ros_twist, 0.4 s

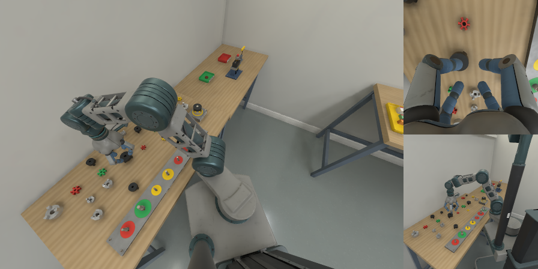R 368 460 105, 0 -1 -100, -100 10 0, 50, tips 0 -35 157, 35 0 157, 0 35 157, -35 0 157. Base. Head -12 56. Camera 9 148 688, 54 -12 -83, -21 -98 0

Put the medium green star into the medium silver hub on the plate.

twist: {linear: {x: -0.053, y: 0.252, z: -0.036}, angular: {x: -0.01, y: -0.01, z: 0.15}}
gripper: {position: 0.051}
thumb: {thumb_x: 0.000, thumb_y: 0.000, thumb_z: 0.000}
index: {index_x: 0.000, index_y: 0.000, index_z: 0.000}
middle: {middle_x: 0.000, middle_y: 0.000, middle_z: 0.000}
ring: {ring_x: 0.000, ring_y: 0.000, ring_z: 0.000}
cmd_vel: {linear: {x: 0.000, y: 0.000}, angular: {z: 0.000}}
head: {pan: 0.00, tilt: 0.00}
